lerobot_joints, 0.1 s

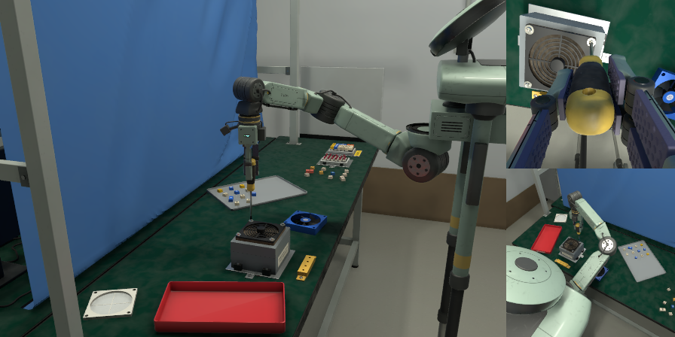R joints 21 111 -78 83 -70 104 56, 718 220 265, 1 0 -100, 18 -98 0, 30. Torso joints 604. Base. Camera 257 1463 712, 32 -89 -31, -94 -33 -2
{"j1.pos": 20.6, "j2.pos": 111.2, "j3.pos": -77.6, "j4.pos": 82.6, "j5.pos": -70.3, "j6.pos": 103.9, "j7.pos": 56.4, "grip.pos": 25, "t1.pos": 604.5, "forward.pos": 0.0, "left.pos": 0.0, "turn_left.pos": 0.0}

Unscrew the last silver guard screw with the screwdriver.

{"j1.pos": 19.9, "j2.pos": 108.8, "j3.pos": -75.3, "j4.pos": 82.3, "j5.pos": -72.4, "j6.pos": 106.2, "j7.pos": 26.7, "grip.pos": 18, "t1.pos": 604.4, "forward.pos": 0.2, "left.pos": -0.1, "turn_left.pos": 0.0}
